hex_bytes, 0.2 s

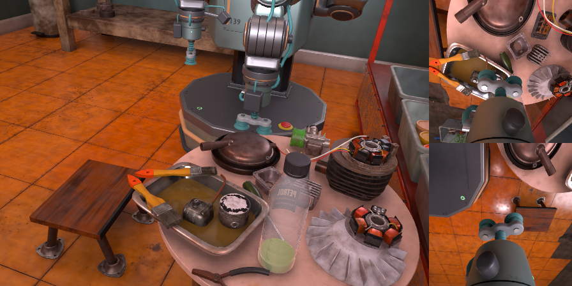R -46 319 924, 0 100 0, 2 0 -100, 40. L 100 355 625, 0 100 0, 95 0 -33, 40. Camera 812, 3 53 84, 100 -6 0

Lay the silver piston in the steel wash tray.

done
